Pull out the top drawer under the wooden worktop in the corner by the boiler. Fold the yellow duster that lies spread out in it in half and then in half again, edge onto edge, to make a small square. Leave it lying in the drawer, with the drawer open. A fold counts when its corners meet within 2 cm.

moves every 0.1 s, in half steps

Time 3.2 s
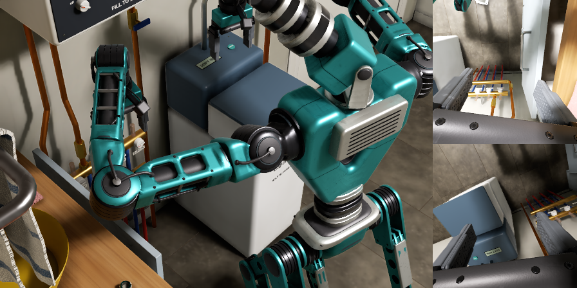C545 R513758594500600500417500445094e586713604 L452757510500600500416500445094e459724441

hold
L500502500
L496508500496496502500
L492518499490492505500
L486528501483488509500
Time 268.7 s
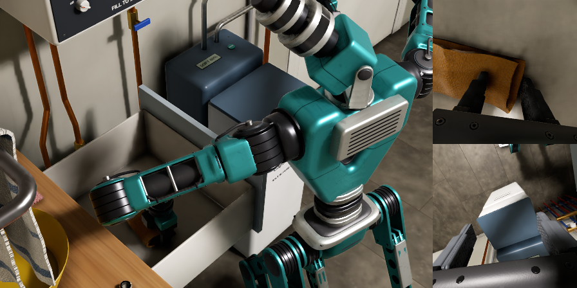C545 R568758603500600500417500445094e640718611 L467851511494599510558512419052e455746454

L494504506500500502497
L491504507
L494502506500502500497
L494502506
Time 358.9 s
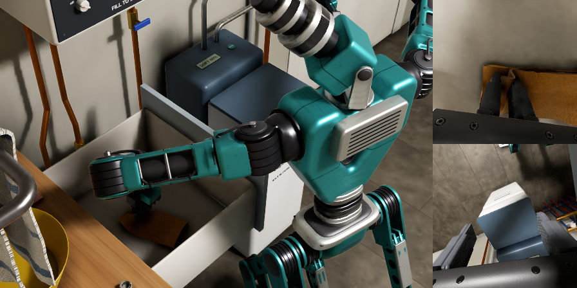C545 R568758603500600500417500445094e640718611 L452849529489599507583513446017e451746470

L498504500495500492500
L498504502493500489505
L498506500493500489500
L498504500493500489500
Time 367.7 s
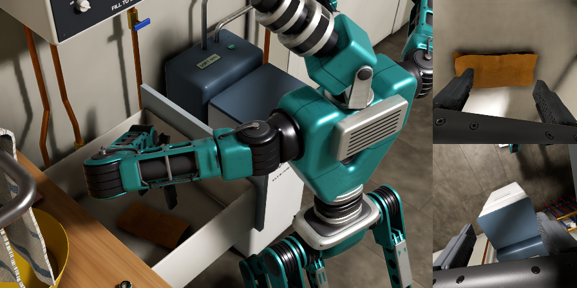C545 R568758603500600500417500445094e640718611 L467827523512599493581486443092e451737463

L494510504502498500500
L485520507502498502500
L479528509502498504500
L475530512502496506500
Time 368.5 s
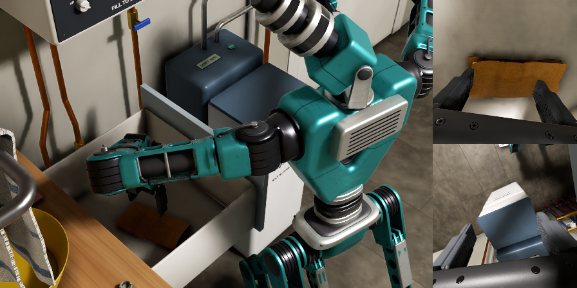C545 R568758603500600500417500445094e640718611 L458839527506600496584493447092e451742469

L477528512502496504500
L483526509502496504500
L492520505
L496516500502500502500
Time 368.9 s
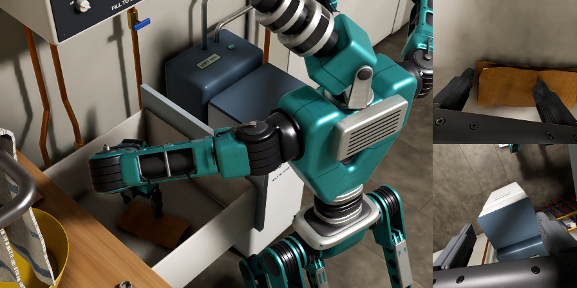C545 R568758603500600500417500445094e640718611 L454845529504600498586496449092e451744472

L498514500502500502500
L500514500502500502500
L500516500
L500516500500500502500
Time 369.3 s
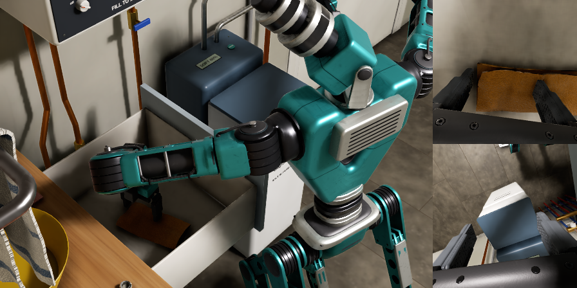C545 R568758603500600500417500445094e640718611 L454848529502600499586497449092e451746473

L500514500
L500512500502500502497
L502508500
L504504498
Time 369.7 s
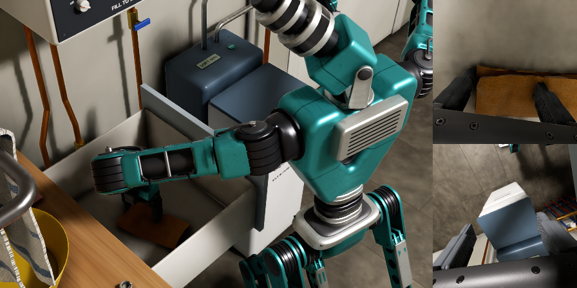C545 R568758603500600500417500445094e640718611 L454850529501600499586498449089e452747474

L504504498500500502497
L506504496
L506504496500500500497
L506504494e498492502
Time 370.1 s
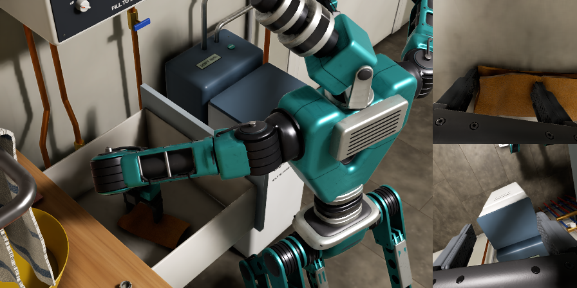C545 R568758603500600500417500445094e640718611 L455850529501600499586498449083e452747474

L504504496502500500497e498492502
L504504496e500500498
L504504496500500500497e502506498
L506504494498500500500e502506500
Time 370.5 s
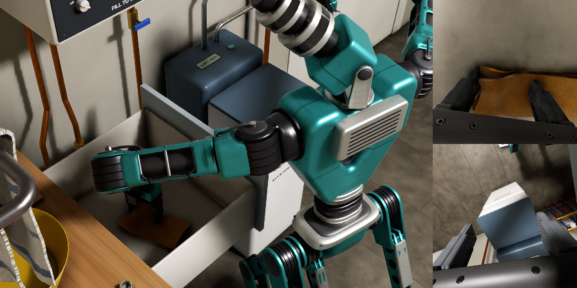C545 R568758603500600500417500445094e640718611 L456850528502600499586498449077e451746473

L504506496498500498497e500502504
L502506498496500496500
L500504500498500496497
hold
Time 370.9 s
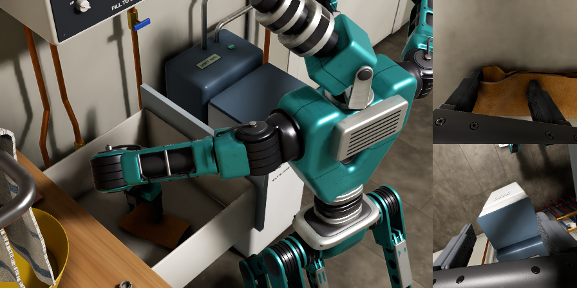C545 R568758603500600500417500445094e640718611 L457850528504600497586495449071e451746474

L500504500500500502497
L500504500500500502500
L500504500500500500497
hold
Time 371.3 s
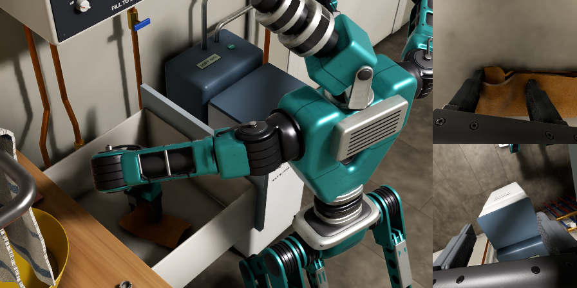C545 R568758603500600500417500445094e640718611 L457850528504600497586495449065e451746475

L498504500
L498504500502500502500
L498502500504500506500
L498502498505500508500
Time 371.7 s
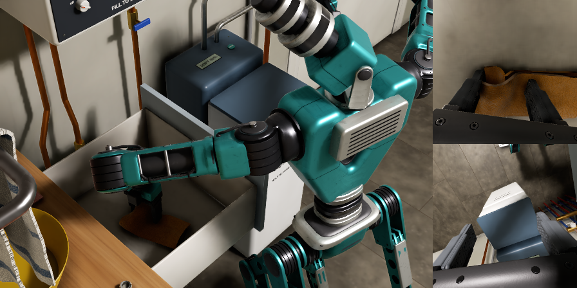C545 R568758603500600500417500445094e640718611 L457850528503600498586496449065e451746474

L498502498505500510503
L498500498505500510500
hold
L500504498500500502497
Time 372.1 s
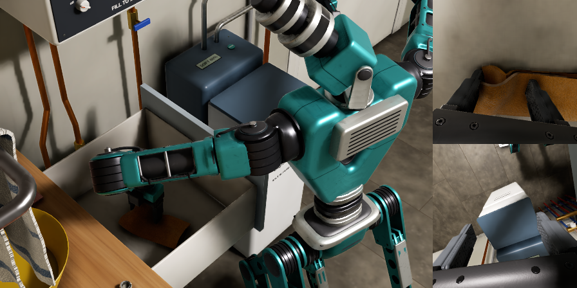C545 R568758603500600500417500445094e640718611 L457849528498600502586503449068e451746472

hold
hold
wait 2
L496504500500500500509
L494504502498500498517
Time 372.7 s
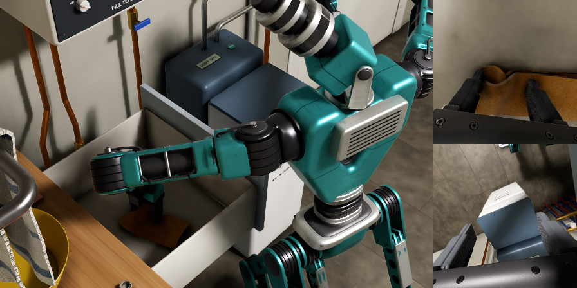C545 R568758603500600500417500445094e640718611 L457850528498600501586502449065e451746473

L490504503498500498500
L492504503500500498515
L492504503500500500500
L494504502500500502500
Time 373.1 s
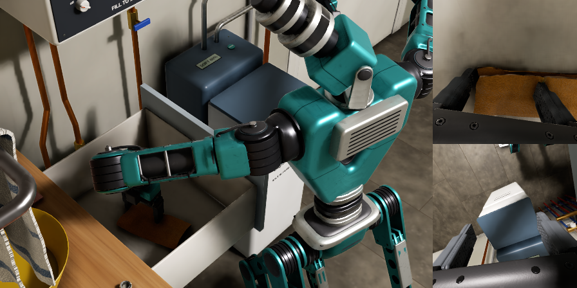C545 R568758603500600500417500445094e640718611 L455850529500600501586500449091e451746474

L494502502
hold
hold
hold
L500504498502500502497
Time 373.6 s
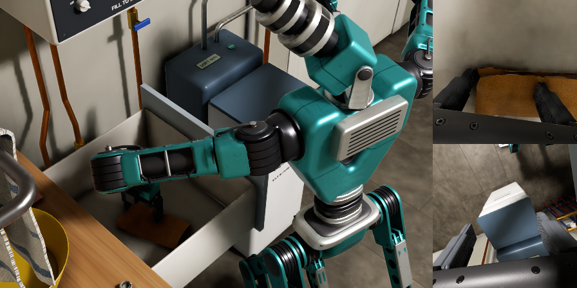C545 R568758603500600500417500445094e640718611 L454850529499600500586501449091e451746474

L502504498
L504504496
L504504494500500502497
L506504494
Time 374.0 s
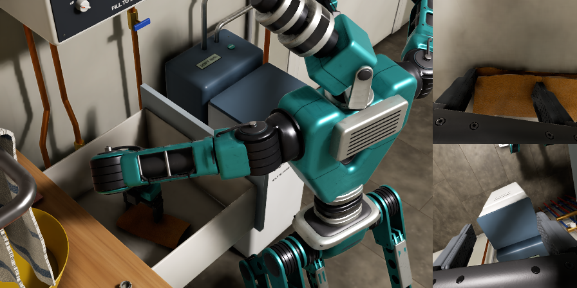C545 R568758603500600500417500445094e640718611 L455850529499600501586501449085e451746473

L504504494502500502497
L504504496
L502504498500500502497
hold
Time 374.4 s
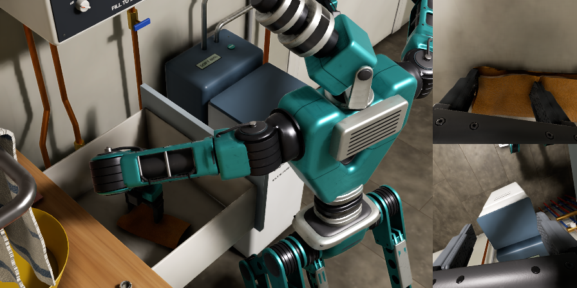C545 R568758603500600500417500445094e640718611 L456850528498600501586502449079e451746473

L500504498500500500497
hold
L498504498500500502497
hold
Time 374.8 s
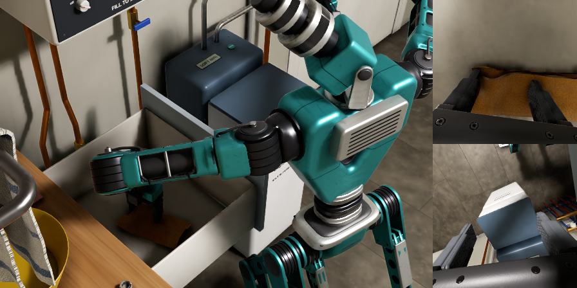C545 R568758603500600500417500445094e640718611 L456850528499600501586502449073e451746473

hold
L500504498500500500497
L502504496
L502506496498500496497
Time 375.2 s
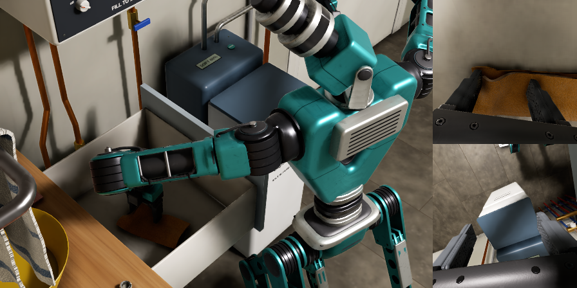C545 R568758603500600500417500445094e640718611 L456850528499600501586502449070e451746473

L502508496495500492500
L500508498495500492500
L500506498496500494500
hold
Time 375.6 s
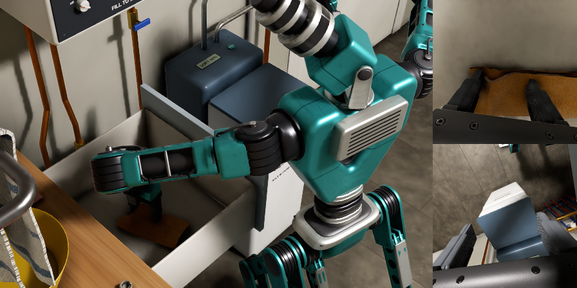C545 R568758603500600500417500445094e640718611 L457850528505600498586495449067e451747474

hold
hold
L502506496498500500506
L504506496500500500511
L506506494
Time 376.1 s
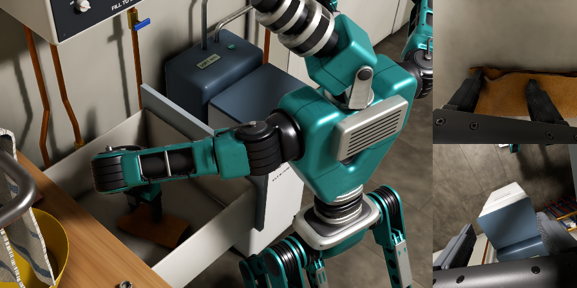C545 R568758603500600500417500445094e640718611 L457850528505600498586495449070e451747474

L506506494500500500513
L506506494
L504504494
L504506494
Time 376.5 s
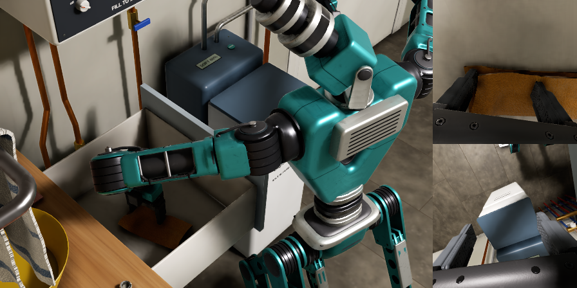C545 R568758603500600500417500445094e640718611 L458850527504600498586496449083e451747473

hold
L504506496498500500500
hold
hold
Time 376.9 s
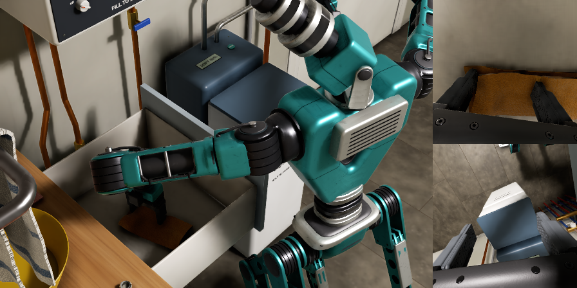C545 R568758603500600500417500445094e640718611 L458850527504600498586496449083e451747473

L502504498500506498500
L502504502500510498500
L500506506500512500500
L497506508500516500500
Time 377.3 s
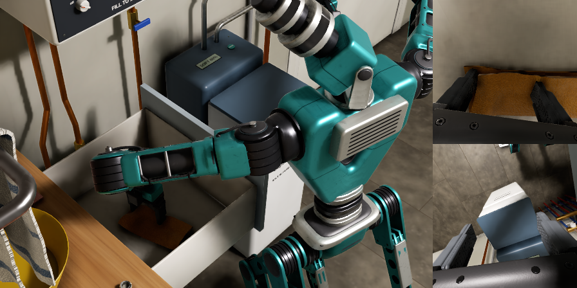C545 R568758603500600500417500445094e640718611 L458850528504600498583496444083e451747474

L495504510500518500500
L495504510500518500500
L495506510500518500500e499496518
L497504510500518500500e499496518
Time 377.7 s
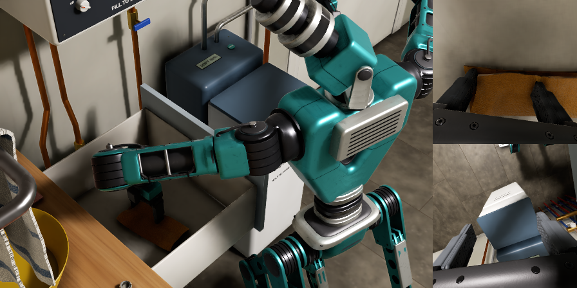C545 R568758603500600500417500445094e640718611 L457850530503600497575495434083e451746477

L497504510500518500500e501502512
L497506510500518500500
L495506508500518500500
L495504508500518500500
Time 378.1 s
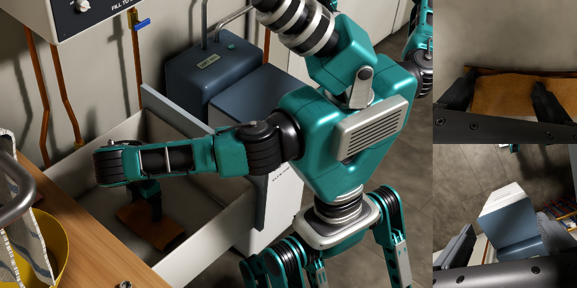C545 R568758603500600500417500445094e640718611 L457850532503600496565495424083e451747479

L497504508500518500500
L497506508500518500500
L497504508500518500500
L497504508500518500500
